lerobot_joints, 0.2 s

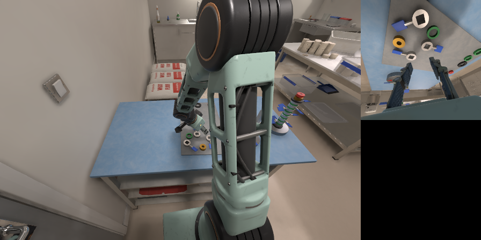R joints -5 22 4 129 -69 33 126, 478 -68 110, 31 -45 -84, 82 57 0, 54. Torso joints 340. Base. Camera 0 123 679, 70 -10 -70, -15 -99 0
{"j1.pos": -5.4, "j2.pos": 22.3, "j3.pos": 4.1, "j4.pos": 128.9, "j5.pos": -69.3, "j6.pos": 33.2, "j7.pos": 125.6, "grip.pos": 39, "t1.pos": 340.4, "forward.pos": 0.0, "left.pos": 0.0, "turn_left.pos": 0.0}

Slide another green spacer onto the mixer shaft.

{"j1.pos": -11.3, "j2.pos": 27.7, "j3.pos": 5.8, "j4.pos": 124.7, "j5.pos": -67.0, "j6.pos": 38.3, "j7.pos": 132.3, "grip.pos": 39, "t1.pos": 340.4, "forward.pos": -0.1, "left.pos": -0.1, "turn_left.pos": 0.0}
